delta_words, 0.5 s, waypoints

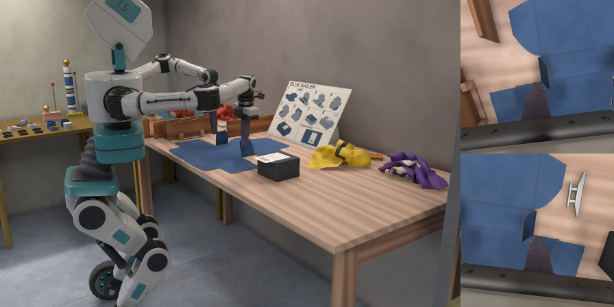R 50 470 1705, -4 100 7, 51 8 -85, 0. L -86 471 1933, 5 100 -8, 51 -9 -85, 0. Base. Camera 536, -1 29 96, 100 2 0

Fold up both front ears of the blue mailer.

R left 83 down 7 near 125 tipnear 4 tipright 2 open 1 L left 150 down 7 near 13 tipaway 4 tipleft 3 open 1 B500500500
